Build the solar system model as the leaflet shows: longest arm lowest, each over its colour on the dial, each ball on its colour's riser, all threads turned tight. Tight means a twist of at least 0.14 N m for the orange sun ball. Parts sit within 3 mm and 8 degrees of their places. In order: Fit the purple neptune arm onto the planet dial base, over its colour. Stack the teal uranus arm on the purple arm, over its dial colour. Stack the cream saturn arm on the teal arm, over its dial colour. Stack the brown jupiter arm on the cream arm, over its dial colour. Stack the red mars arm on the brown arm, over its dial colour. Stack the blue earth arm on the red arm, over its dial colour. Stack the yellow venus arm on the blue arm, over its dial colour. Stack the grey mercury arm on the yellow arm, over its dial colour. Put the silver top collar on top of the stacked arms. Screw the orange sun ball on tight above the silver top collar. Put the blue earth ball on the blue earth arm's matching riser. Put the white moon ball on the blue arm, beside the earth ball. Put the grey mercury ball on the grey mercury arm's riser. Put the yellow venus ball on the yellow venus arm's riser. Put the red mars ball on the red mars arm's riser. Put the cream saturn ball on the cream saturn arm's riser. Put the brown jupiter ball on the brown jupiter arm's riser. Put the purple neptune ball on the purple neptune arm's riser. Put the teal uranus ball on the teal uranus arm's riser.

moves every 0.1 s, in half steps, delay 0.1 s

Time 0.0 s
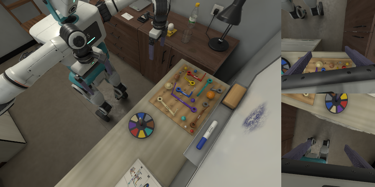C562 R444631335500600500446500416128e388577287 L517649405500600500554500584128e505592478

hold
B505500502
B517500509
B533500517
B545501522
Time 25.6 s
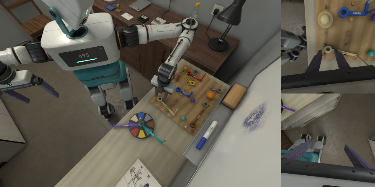C562 R376631315500600500402500480128e305586326 L522685341500600500586500449046e557612407

L499514498
L500526500
L500532500497498499500
L499526498
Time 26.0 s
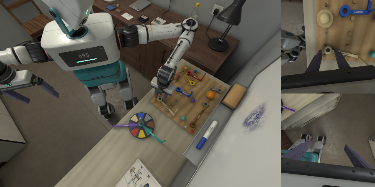C562 R376631315500600500402500480128e305586326 L522689341500600500586500449046e557612407

L500516500500500500460
L500508500500500500460
L500504500500500500460
L500500500
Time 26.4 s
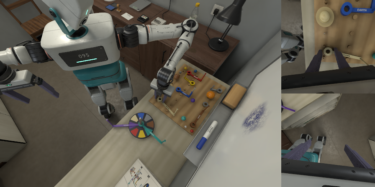C562 R376631315500600500402500480128e305586326 L522692341500600500586500450046e557613406

L500500500500500500469
hold
L500496500
L500480500
L498460496500504500500
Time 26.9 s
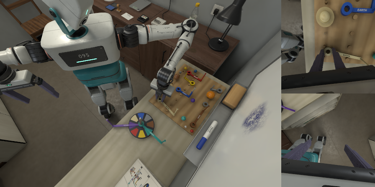C562 R376631315500600500402500480128e305586326 L522692341500600500586500450030e557613406

L491430487500522500500
L482406475500542500500
L475402466502560499500
L470410460502574499500e500466432
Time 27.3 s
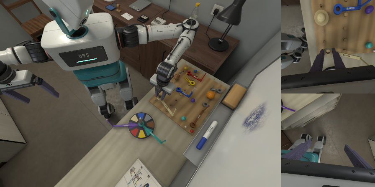C562 R376631315500600500402500480128e305586326 L520680339500600499580500440030e557611404

L469422458500580500500
L470432455500582500500
L469444458500580500500
L470450457500580500500
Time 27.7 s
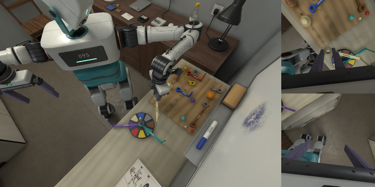C562 R376631315500600500402500480128e305586326 L513660329500600500528500404030e557604389

L471454459500580500500e484468445
L470458460500580500500
L470464460498580501500
L472468460498580501500
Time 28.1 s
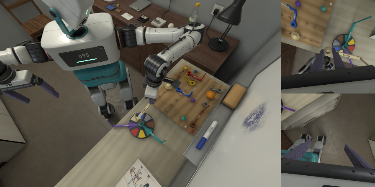C562 R376631315500600500402500480128e305586326 L507649320500600501467501406030e553598376

L473474462500580500500
L472478460500580500500e478484455
L472482460498580501500e479486459
L473488462498580501500e479496461
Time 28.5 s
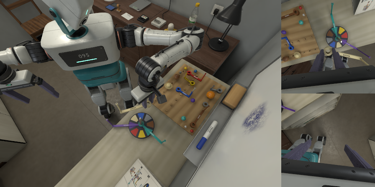C562 R376631315500600500402500480128e305586326 L500643311500600501418501442030e549594365

L474498464500580500500e476498458
L474508464500578500500e478502462
L475528466498574501500e483514468
L480546470498566501500e489522474
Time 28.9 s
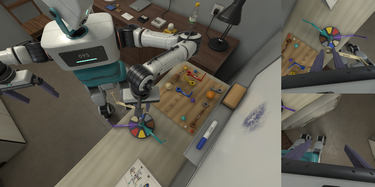C562 R376631315500600500402500480128e305586326 L494642303500600501400500500030e544594355

L488550481498542501500
L494542492498518501500
L497522499
L500506500500502500500
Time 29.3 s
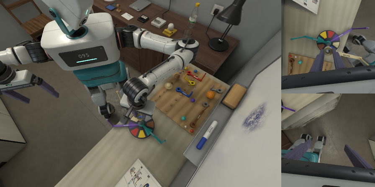C562 R376631315500600500402500480128e305586326 L491652298500600500406500533030e542598352

hold
hold
L501512502
L499526503
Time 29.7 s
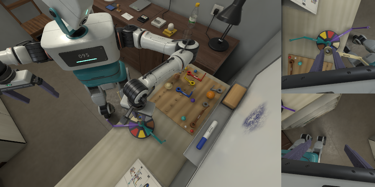C562 R376631315500600500402500480128e305586326 L491653298500600500406500534030e542599352

L499536503
L501544502
L500560500
L500574500e506528503
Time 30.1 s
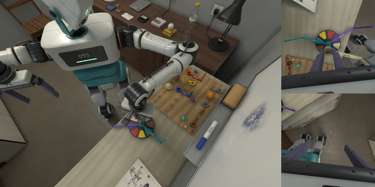C562 R376631315500600500402500480128e305586326 L491661299500600500406500534030e543602352

L500582500e503526501
L500580500
L500562500
L500538500
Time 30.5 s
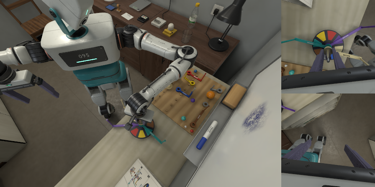C562 R376631315500600500402500480128e305586326 L491678298500600501406500534030e544609352

L500516500
L500504500
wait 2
L500502500500500500513
hold
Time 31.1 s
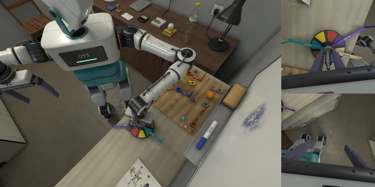C562 R376631315500600500402500480128e305586326 L491683298500600500406500534030e544611352

hold
hold
L500488500
L500470500
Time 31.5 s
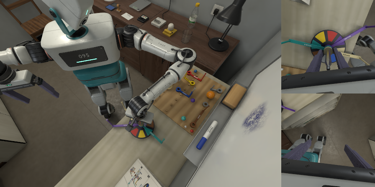C562 R376631315500600500402500480128e305586326 L491683299500600500406500534043e544611352

L500440500
L500406500
L500392500e496452500
L500402500502498499500e491454496
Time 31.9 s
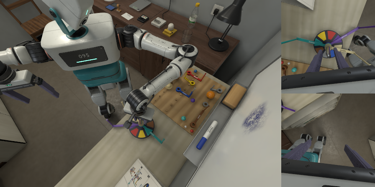C562 R376631315500600500402500480128e305586326 L491667298500600500406500534043e544606352

L501432506506482499500e490466494
L506466515511456499500
L511488521515436499500
L516498521518424500500
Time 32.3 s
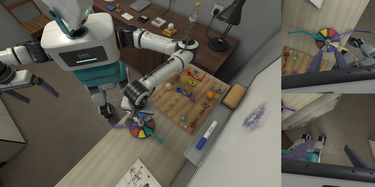C562 R376631315500600500402500480128e305586326 L492655301500600505401499512043e542599352

L520502521519420501500
L523506522519420506500e517506523
L526508520518420509500e522504534
L532508517516418509500
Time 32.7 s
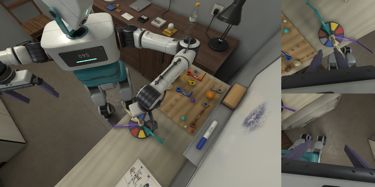C562 R376631315500600500402500480128e305586326 L497655305490598517412499452043e544600355

L535510515514418513500
L541512513512420514500
L546512510508420516500
L549514508507420517500
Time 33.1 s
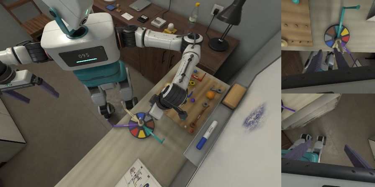C562 R376631315500600500402500480128e305586326 L504657308472595515450499413043e551603367

L557516506503420519500e525516595
L564520502501420520500
L572522498499420519500
L580526494496420518500
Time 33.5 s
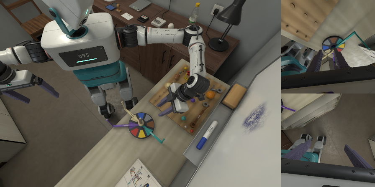C562 R376631315500600500402500480128e305586326 L516661309455589495511500401043e557608387

L593528487491420516500
L605534481490420515500
L613538474489426513500
L617542470489436508500
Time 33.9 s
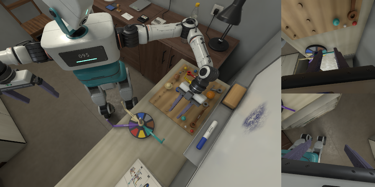C562 R376631315500600500402500480128e305586326 L540668306458580458572501431043e557612407

L613548465489446506500
L606554465490456503500
L583552470494470501500
L551546480497484499500
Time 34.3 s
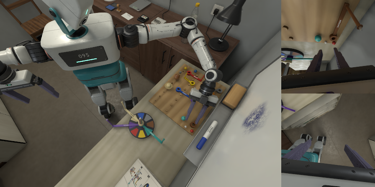C562 R376631315500600500402500480128e305586326 L562678300473575440592501460043e556612410

L520530487
L504514495499498498500
hold
L500500500
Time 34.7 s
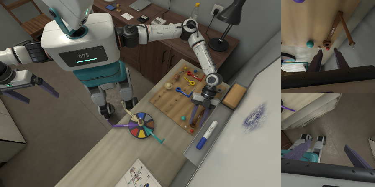C562 R376631315500600500402500480128e305586326 L569685297478574437595500468043e557613407

hold
L499504498
L499510498
L499520498500502500500
L497530499
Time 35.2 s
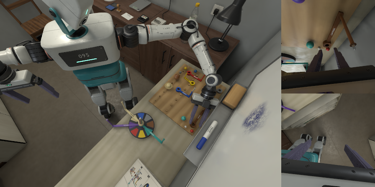C562 R376631315500600500402500480128e305586326 L568685297478574437595500467043e557613406

L498530501
L500522500
L500512500500500500460
L500506500500500500460
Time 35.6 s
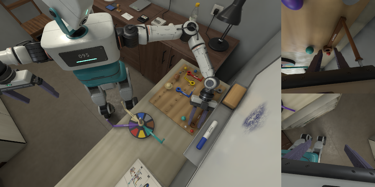C562 R376631315500600500402500480128e305586326 L568691297478574437594500467043e557614404

L500502500499500498460
hold
L501500502500500500469
hold
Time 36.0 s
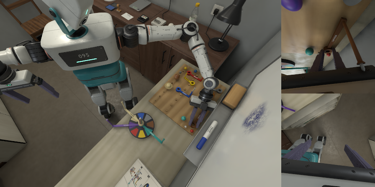C562 R376631315500600500402500480128e305586326 L568692296478574437594499467031e557614404

L496490500500502500500
L487476500500504500500
L464458501500508500500
L431442502500518500500
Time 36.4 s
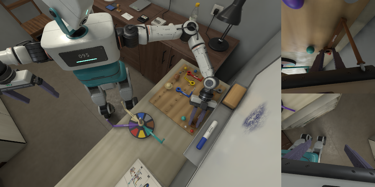C562 R376631315500600500402500480128e305586326 L567690297477574437594500465030e557614405

L409434503500526500500
L397436502501530502500
L391438503501530502500
L389440504501532502500
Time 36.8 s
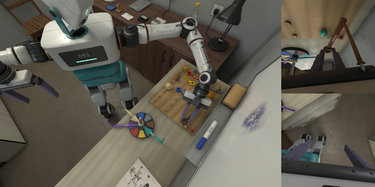C562 R376631315500600500402500480128e305586326 L552678297469574441588499452030e557612409

L388440502499534503500
L387444501499534503500
L387446501500534500500
Re502500499 L386448502500534500500e503488451
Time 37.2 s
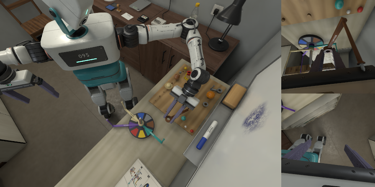C562 R376631315500600500402500480128e305586326 L524663298453574452572500430030e557612406

L385454500501536502500e501482443
L388460498500536500500
L407476499501530502500
L438494499499520503500
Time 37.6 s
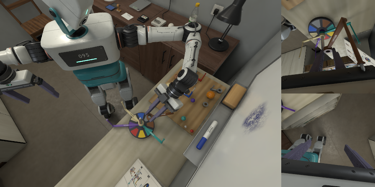C562 R376631315500600500402500480128e305586326 L499653298443575466551500414030e557609393

L466506500499510503500
hold
hold
hold
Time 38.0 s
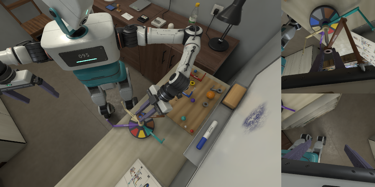C562 R376631315500600500402500480128e305586326 L490653298439574472542500409030e557608387

hold
L500512500
L499524498
L499534498
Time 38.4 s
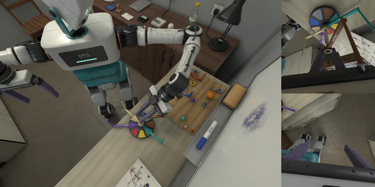C562 R376631315500600500402500480128e305586326 L490654298439574472542500409030e557609387

L500542500499500498500
L500554500
L500564500
L500572500
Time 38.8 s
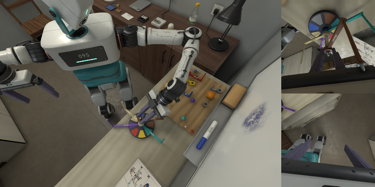C562 R376631315500600500402500480128e305586326 L490665298439574471542499409030e557611387

L500574500
L500556500e501504493
L500532500
L500514500
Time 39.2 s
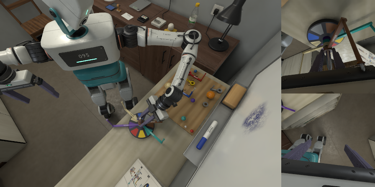C562 R376631315500600500402500480128e305586326 L489678298439574471542500409030e557614386

hold
hold
L500504500502500499513
hold
hold
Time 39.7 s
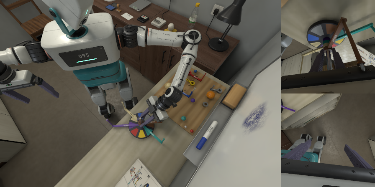C562 R376631315500600500402500480128e305586326 L489679298439574471542500409030e557614385

hold
L501496502
L501484502
L508472507500496500500
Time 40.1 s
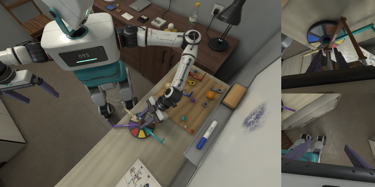C562 R376631315500600500402500480128e305586326 L489680298440574472542500409043e557614385

L528470531503482494500
L552472556507468487500
L568476577510458485500
L577482586514452484500
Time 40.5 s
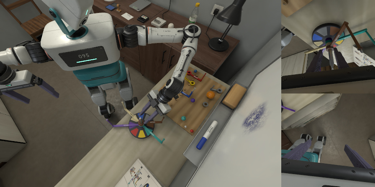C562 R376631315500600500402500480128e305586326 L494674302445577467551500414043e558612397

L581486589517448484500
L583488589518448486500
L584492591520448487500
L585494593523448488500e462514583
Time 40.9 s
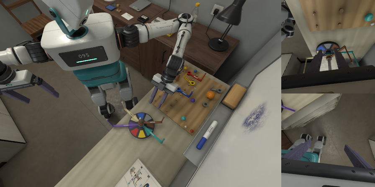C562 R376631315500600500402500480128e305586326 L511670321469586459579499439043e553613424

L585494593523448492500
L584496591524446494500
L585498593525446496500
L585498593526448498500e471496536
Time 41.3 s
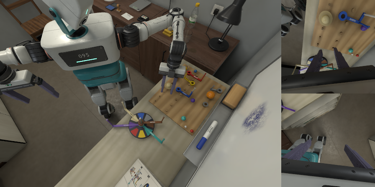C562 R376631315500600500402500480128e305586326 L532668344493594466598500480043e544615441

L585500593525448500500e475494529
L584502591524446503500e478490527
L584504591525446505500e488486515
L584504591524446508500e491486509
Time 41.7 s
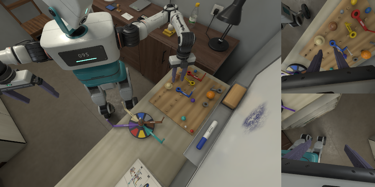C562 R376631315500600500402500480128e305586326 L551668364503598483598500521043e537614449

L585508593523446510500e497488504
L584512591522448511500
L577522582519452510500
L566532569516458509500
